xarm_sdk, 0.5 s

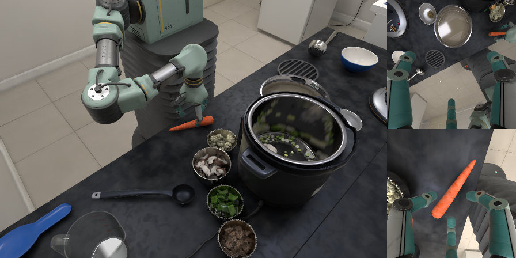R 371 -154 53, 0 0 -100, -92 39 0, 66, tips 0 -41 147, 35 21 146, -36 20 146. L 494 200 470, 0 0 -100, 0 -100 0, 142, tips 0 82 147, 71 -41 147, -71 -41 147. Camera 858 -571 708, -50 43 -75, 66 75 -2
right.set_servo_cartesian([371.3, -154.1, 52.7, 179.8, -0.3, -113.1])
right.set_gripper_position(392)
right.move_thumb(0.0, -40.6, 146.5)
right.move_index(35.2, 20.8, 146.1)
right.move_middle(-35.6, 20.0, 146.3)
left.set_servo_cartesian([494.2, 199.6, 469.7, -179.9, 0.1, 0.0])
left.set_gripper_position(850)
left.move_thumb(0.0, 82.0, 146.6)
left.move_index(71.1, -41.0, 146.5)
left.move_middle(-71.1, -41.0, 146.5)

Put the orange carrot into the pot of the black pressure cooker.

right.set_servo_cartesian([370.8, -153.8, 18.6, 180.0, -0.2, -113.3])
right.set_gripper_position(396)
right.move_thumb(0.0, -40.7, 146.5)
right.move_index(35.4, 20.9, 146.1)
right.move_middle(-35.6, 19.9, 146.3)
left.set_servo_cartesian([494.2, 199.5, 469.8, -179.9, 0.1, 0.0])
